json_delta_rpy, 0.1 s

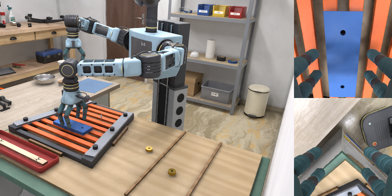R 400 -241 197, 0 0 -100, -94 34 0, 60, tips 19 -38 131, 19 38 131, -19 37 131, -19 -38 131. L 584 209 79, 0 0 -100, 91 42 0, 69, tips 19 42 131, 19 -43 131, -19 -42 131, -19 43 131. Base. Camera 914 1172 587, -54 -75 -38, -82 57 4

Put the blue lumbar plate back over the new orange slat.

{"left": {"position": {"x": 0.0, "y": 0.0, "z": -4.7}}}
